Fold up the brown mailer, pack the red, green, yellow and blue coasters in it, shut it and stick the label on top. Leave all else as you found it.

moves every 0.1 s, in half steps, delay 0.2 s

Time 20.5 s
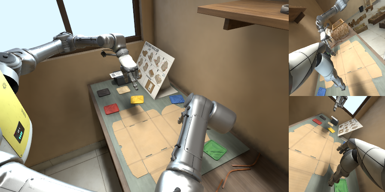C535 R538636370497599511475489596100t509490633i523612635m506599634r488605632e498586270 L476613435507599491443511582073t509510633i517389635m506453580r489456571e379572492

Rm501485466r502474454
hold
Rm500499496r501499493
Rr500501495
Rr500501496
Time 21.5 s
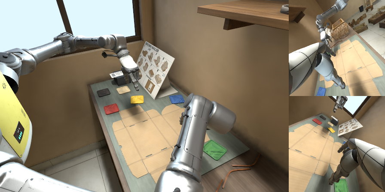C535 R538636370497599511475489596065t509495634i516604636m506547580r489543572e498587270 L478616436507599491443511582066t509505634i516393635m506453580r489456571e379573491

R496514499t502509498i500491494 L527544513500500500500t502491498i500510497
R496512499t502509495i500490491 L527542513t502491495i500510494
R496514499t502510492i500491491 L528542511t503490491i500510491
R499514497t503510490i500496495 L529542513t503490490i500509491
R499514497t501505494i500496497 L529544513t501492496i500502500
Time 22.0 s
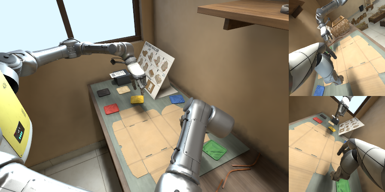C535 R538641370497599511475489596039t512511631i516586628m506547580r489543572e497589271 L486628440506599490443511582041t512489631i516411631m506453580r489456571e385580489

R498514499t500502497 L527544513t500491500i501509499m500500498r500500498e532520484
R498514499t500501499 L527542513t500502500i500501497m500499500r500501500
R498514499 L529540513t500502497r500500501
R496516499t500502500 L527542513t500502497i500498498m500500501r500500501
R496518499t500503501i501496499m500500499r500500499 L525542512t500499501i501505499
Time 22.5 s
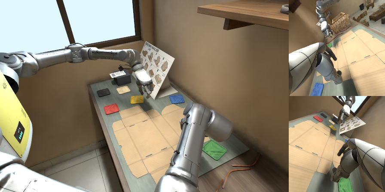C535 R538645370497599511475489596029t514518623i517581623m506547580r489543572e497591271 L494639444506599490443511582027t514480625i517420624m506453580r489457571e392586485

R498522499t500500499i500500501m500501500 L520542510t500489501i502514497m500500497r500500497
R498526499t500500499i500499500e499510513 L517542506t500499499i499500500m501500500r499500500
R498532499t500500499i499502500m500500501e499510513 L513542505t500501498i499495501m500500501r500500501
R498538499i500501500r500500501 L509540504m500500502
R498542499 L506540502
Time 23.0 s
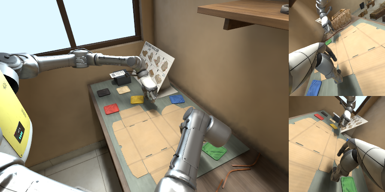C535 R538651370497599511475489596028t515520622i517579624m506547580r489543571e496594272 L500651446506599490443511582021t515476623i517425622m507453579r489457570e398593481

R496540499 L506538502
R497524497 L502526501
R498506499
L497498501
R496498500
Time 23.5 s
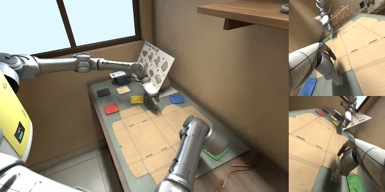C535 R538661370497599511475489596027t515520622i517581624m506547581r489543572e495599273 L502661447506599490443511582027t515480622i517420623m507453580r489457572e401599477

R496500499 L498498499
R496510499 L499508497
R498522499 L497522497
R496528499 L497528497
R496528499 L497530497
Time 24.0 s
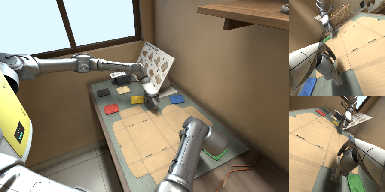C535 R538662370497599511475489596027t515520622i517581624m506547581r489543572e495599274 L502662447506599491443511582027t515480622i517420623m507453580r489457572e401599477

R496528499 L495530496e509512488
R496528499 L495528496
R496518499 L497516497
hold
hold
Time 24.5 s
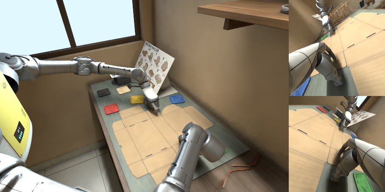C535 R538670370497599511475489596027t515520621i517581624m506547581r489543572e493603276 L502670447506599491443511582027t515480621i517420623m507453580r489457572e402602475

R491500514 L504502484
R484496524t500500502 L508498473
R488492521 L507492477t500498501
R495486509t500502501 L502486488t500497501
R497484503 L500484494
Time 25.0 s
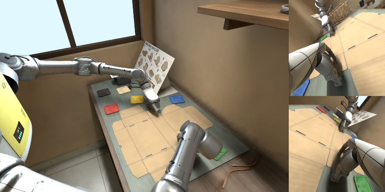C535 R536669373497599510475489596029t514518622i517581624m506547581r489543572e494604277 L503669444506599491443511582029t514482622i517420623m507453580r489457572e403603474

R496480500t501505500 L500482494t501495500
R495478502t501506500 L500478494t501494500
R494474504t501507499 L501474492t501493499
R495470509 L502470490t501492499
R493466512t502508498 L503466486
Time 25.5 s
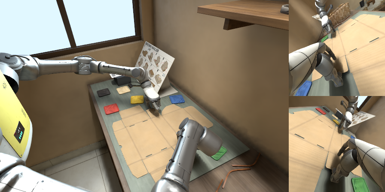C535 R536666373497599511475489596031t514517624i517581624m506547581r489543572e494602276 L504666443506599491443511582030t514483623i517420623m507453580r489457572e403601475

R489462517t502509498e509480510 L505462481t502491498
R487460523t502509498 L507460475
R482462530t502509498 L512462468t502490498
R482466531502500501500t502509498 L513468466498500499500
R493476506507500503500 L501476492493500495500e501494503
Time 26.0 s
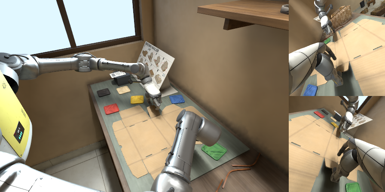C535 R534657377497599511475489596028t515519622i517581624m506547581r489543572e496597276 L505657440506599491443511582028t515480622i517420623m507453580r489457572e404597476

R511488472514500503500 L484490524488500493500
R521514450514500503500t500498501 L475516548488500491500t500502500
R520544448510500502500t499494502 L473544549491500495500t499505501
R512568468506500502500 L482568530494500498500t499506501
R500572496e491536524 L497572503
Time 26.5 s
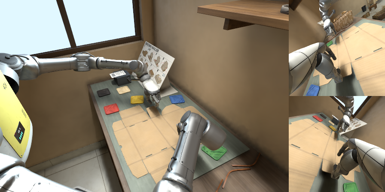C535 R536655373495598518475481595022t516526621i517581624m506547581r489543572e495598273 L504656443511598485444519581022t516474621i517420623m507453580r489457572e401598478

R486544525e498520533 L512544475
R477506543501500498500t500499500 L519506456501500498500
R475468542508500501500 L517466455494500493500
R482448531516500504500 L510448463486500491500
R480444535522500504500 L512444462482498487500e503502499
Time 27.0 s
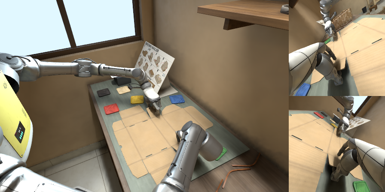C535 R534666377494598521475478594027t515521622i517581624m506547581r489543572e493605276 L505666440512598482445522580026t515479622i517420623m507453580r489457572e402605474

R476454546526500506500 L518454453479498483500e505514491
R474472552529500509500 L523474447477500483500e510530478
R472494551529500509500 L523494445476500484500
R477512545527500508500t500502500 L518512453478500485500
R481524533523500507500 L514524465480500486500
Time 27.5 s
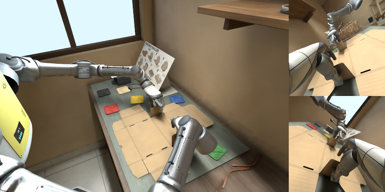C535 R529655389489590541477457587028t515519622i517580624m506547581r489543572e492608277 L511655427525590465448543574028t515480622i517420623m507453580r489457572e401608473

R485530522518500505500 L507530475485500488500t500498500
R488532515512502502500 L505530482490500492500
R492524510 L502524488
R494516504 L501516492
R497506501
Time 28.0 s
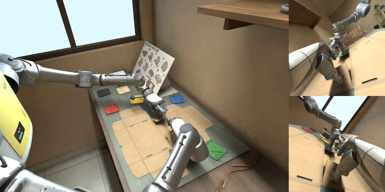C535 R525662397485582555479443579026t515521622i517580624m506547581r489543572e486620283 L515662419533582453453557567026t515479622i517420623m507453580r489457572e403619464

hold
hold
R502462479489500496500e521462478 L484464515509500505500t500501500
R504430456479500494500e536430450 L469432531518500513500
R498420437475498493500t500499500 L451422539522500515500
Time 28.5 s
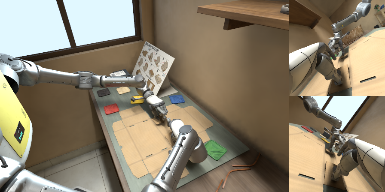C535 R524663397485582555479443580026t515522622i517580624m506547581r489543572e485621284 L514663419532582453453557568026t515478622i517420623m507453580r489457572e403620463

R489438427477498493500 L438436538520500514500
R478456423476500495500 L427454534520500514500e455434556
R465472423474500494500 L418472524520500516500e451438550
R449488421474500494500 L407488514520502516500e448448542
R438498421474500494500 L400498505520502516500
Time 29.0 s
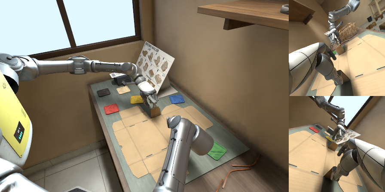C535 R522648379491593535476464590027t515521622i517580624m506547581r489543572e491604266 L499648429521593471446536576027t515479622i517420623m507453580r489457572e393603479

R435506424476498495500 L398506497520500514500
R435510430478498496500 L404510493518500513500
R435520441484498496500 L414518491513502511500
R438526450490500498500 L422526485508502507500
R442534461494500500500e481498467 L431534480
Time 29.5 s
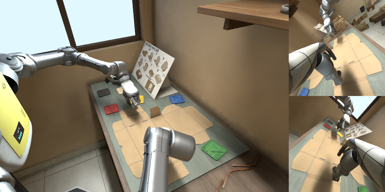C535 R507649358497599515475485596027t515521622i517580624m506547581r489543572e488592247 L473649431509599488443515581027t515479622i517420623m507453580r489457572e377591489

R443538465e479506471 L438538478501500503500
R443540470 L442540478
R447538471 L445538477
R466524483 L463524484
hold
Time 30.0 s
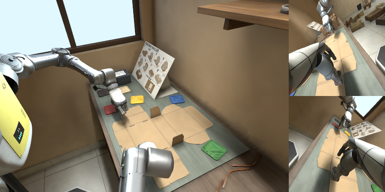C535 R492659348497599511475489596027t515521622i517580624m506547581r489543572e481593237 L456659426506599491443511581027t515479622i517420623m507453580r489457572e365593491

R497500501
hold
R498498499
hold
hold
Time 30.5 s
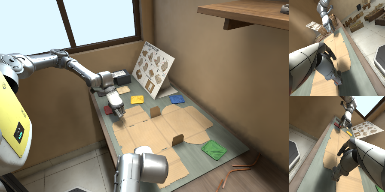C535 R489661347497599511475489596027t515521622i517580624m506547581r489543572e479594235 L453661424506599490443511581027t515479622i517420623m507453580r489457572e362594490

L499498497
hold
hold
hold
R498516499 L497516497
R500534500 L498534495
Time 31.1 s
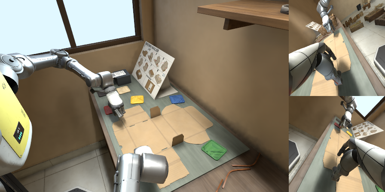C535 R489661347497599511475489596027t515521622i517580624m506547581r489543572e479594235 L453661424506599490443511581027t515479622i517420623m507453580r489457572e362595490

R500542500500498500500 L500542496
R499538502 L502538494
R493522512 L506522485
R488506521 L509506476
R489494517 L505494481
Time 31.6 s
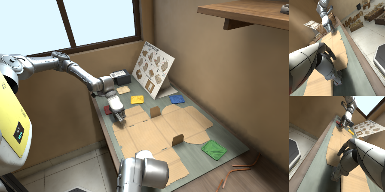C535 R489669347497599511474489596027t515521622i517580624m506547581r489543572e478599237 L454669423506599490443511581027t515479622i517420623m507453580r489457572e363600489

R493488508 L502488490
R497484503t501504500 L500484494t501496500
R497482503 L500482496t501494500
R497480503t501506499 L500480496
R496476505t501507499 L500476494t501492499
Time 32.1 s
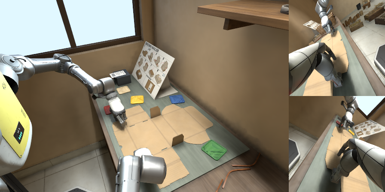C535 R488668350497599511474489596031t514516623i517580624m506547581r489543572e479600238 L455668420506599491443511581031t514484623i517420623m507453580r489457572e365601488

R495470509t502508499 L504472491
R493466512t502509499 L505468487t502491498
R492464516t502510498 L506462483t502490498
R488462521 L509460478t502489498
R484462530t502511498 L512464468
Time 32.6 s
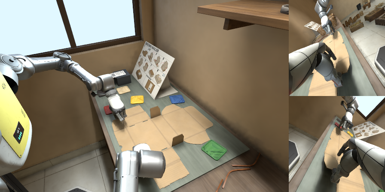C535 R487662352497599511474489596031t514517623i517580624m506547581r489543572e480598239 L456662419506599491443511581031t514484623i517420623m507453580r489457572e366599489

R484468530502500501500 L512468468t502490499
R496476505507500503500 L500476494493500495500e499486504
R511488472514500503500t501506500 L486488525488498491500
R519514450514502503500t500499501 L474516546488498491500t500502501
R520546448512500502500t499494502 L471546549491500495500t499506501
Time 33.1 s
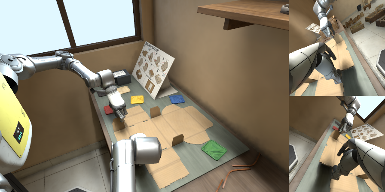C535 R485653357496599512474487596022t516526621i517580624m506547581r489543572e483596241 L458653414507599489443513581021t516473621i517420623m507453580r489457572e369597489

R514568469t499493501 L484568530495500496500t499507501
R503572497 L500572506
R488544525 L511546476
R477506543500502500500 L519506456500500500500
R476470540508500501500 L515468454493500495500
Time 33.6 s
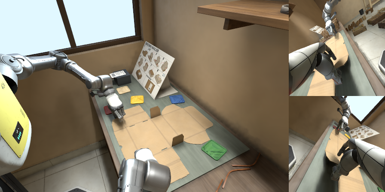C535 R489665348494598521474479594026t515522622i517580624m506547581r489543572e477598234 L454665422512598483444521580026t515478622i517420623m507453580r489457572e360598489

R479448533516500504500 L512448464486500491500
R480444535521500506500 L514446463482500487500
R477454545526500506500 L520454452479500483500
R474474552529500507500 L523474447477500483500
R472494551529500509500 L523494447477500483500
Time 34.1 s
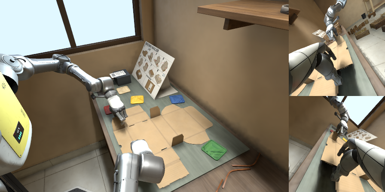C535 R484659359492595529475469592028t515520622i517580624m506547581r489543572e478602238 L459659412517595475445531578027t515480622i517420623m507453580r489457572e364602488

R477512545527502508500e491544522 L519512451478500485500
R480524535523502507500 L514524463480500486500
R484530524518500505500t500502501 L507530475485500488500t500499500
R491530514510500502500 L504530484490498492500
R493524508504500500500 L502524488
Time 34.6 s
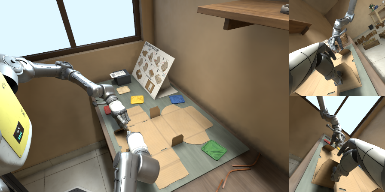C535 R478658372486585551478447582028t515520622i517580624m506547581r489543572e476612242 L465658398530585457451553569027t515480622i517420623m507453580r489457572e366612483

R493516506 L501516492
hold
R498502499
Rt500499500
Rt500499499
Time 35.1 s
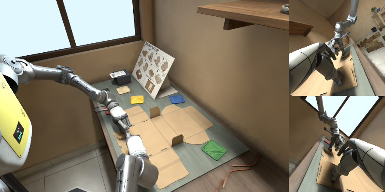C535 R476663375485582555479443579026t515522623i517580624m506547581r489543572e473618244 L467663396533582453453558567026t515479622i517420623m507453580r489457572e366618480

R500494496498500499500 L497494503502500501500t500500501e509488505
R512462481488500498500 L492462521510500508500e508454524
R525430462479500494500t500498500 L488430543518500513500
R539422449475500493500 L485422563522500515500t500501500
R549436439475500493500 L483436577522502515500
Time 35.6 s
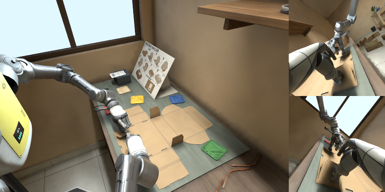C535 R477661373486584552478446581026t515522622i517580624m506547581r489543572e475614243 L466661398531584456451554568026t515479623i517420623m507453580r489457572e366613482

R561456436474500494500 L487458589520502514500
R571476433474500494500 L493476598520500514500
R578490431477498493500t500500501 L495490603520500516500
R580500432477498493500 L499500604521500517500
R578508436476500495500t500501500e511470504 L502508601520500514500
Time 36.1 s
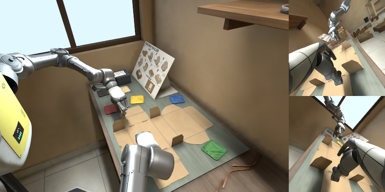C535 R492647356492595531476467591028t515520622i517580624m506547581r489543572e480592235 L462647420520594473445533577027t515479623i517420623m507453580r489457572e363592491

R575514445479500494500e515476512 L505514594517502513500
R569526460482500495500 L513526578514502509500
R559538480488500498500 L522538560510500506500
R550552498494500498500 L531552542
R544554508 L534554528
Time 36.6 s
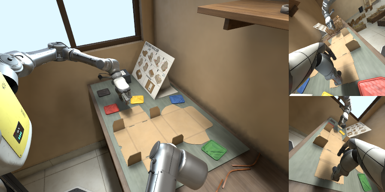C535 R513650340496599514474486596027t515521622i517580624m506547581r489543572e482585236 L463650446508599488443514581027t515479623i517420623m507453580r489457572e364585492

R525536507 L521536512
L506512502
hold
L496498499
R498502499 L498502499
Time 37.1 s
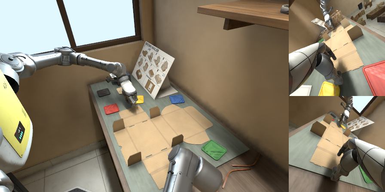C535 R522661341496599511474488596027t515521622i517580624m506547581r489543572e485592242 L470661453506599490443512581027t515479623i517420623m507453580r489457572e370591490

R499518502 L499518497
R497532501 L497532497e510514495
R496540500 L497540497
R494538500 L498534495
R489522513 L503522482
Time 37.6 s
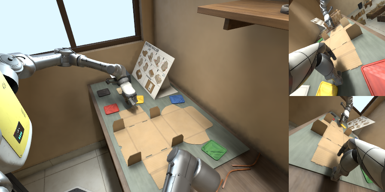C535 R522664341497599511474488596027t515521622i517580624m506547581r489543572e484594243 L469665452506599490443512581027t515479623i517420623m507453580r489457572e370593490

R484504524 L510506474
R488494519 L509496478
R494488510 L504490489500500500500
R496486505t501505500 L500486494t501494499
R497482503t501507500 L500482494t501492499
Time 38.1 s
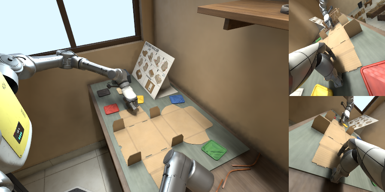C535 R520669344497599511474489596031t514516622i517580624m506547581r489543572e485597245 L470669449506599491443511581032t514484623i517420623m507453580r489457572e373596489

R497480503t502508499 L500482494t502490498
R496480505t502510499 L500480494t502489498
R495480507t502511498e508488507 L501478492t502488498
R493478508t502512498 L502476490t502488498
R492474510t502513498 L503474486t502487498
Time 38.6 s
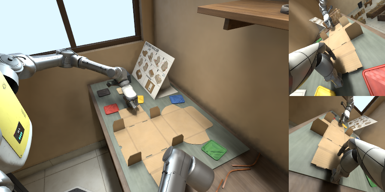C535 R520665344497599511474489596033t514515623i517580624m506547581r489543572e485596244 L471666448506599491443511581032t514485623i517420623m507453580r489457572e373594489

R491472512t503514498 L506472485t502486498
R489468517t503515497 L507470481t503485498
R488468521 L509468478t503485498
R486472525t503515497 L510470474t503485498
R485478528 L511476470
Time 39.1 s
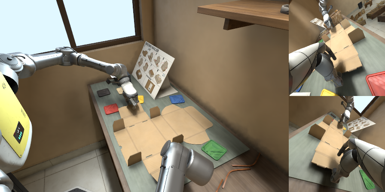C535 R519659346497599511474489596031t514517623i517580624m506547581r489543572e486592244 L472659446506599491443511581030t514483622i517420623m507453580r489457572e373591490

R485484528 L511484470t502488499
R488488521 L509490478t501492499
R502490490507500503500t501504501 L493492506493500495500t501496500
R518494458514500503500t499496502 L479496539488500491500t500500501e465496508
R525516441514500503500t498491502 L469518554488498491500t499508502
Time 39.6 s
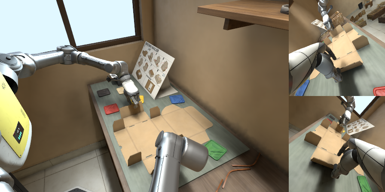C535 R516653352497599511474489596018t517530620i517580624m506547581r489543572e488590247 L474653441506599491443511581018t516470620i517420623m507453580r489457572e376589490

R521540444512500502500t498491502 L471538553492500493500t498510502
R513536466t499494501 L481536533494500498500
R505514487 Lt499505500
R501500498 L499500502500500500500
Rt500499500 Lt500501500
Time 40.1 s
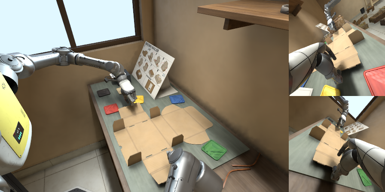C535 R521658341495598521474479594026t515522622i517580624m506547581r489543572e483594240 L469658451512598483444521580025t515477622i517420623m507453580r489457572e367592491

hold
R498500499498500499500 L499502497
R498514499492500499500 L501516498507500505500
R497530501486500497500 L501530498512500509500
R496538505486500497500e513502522 L502536494512500509500
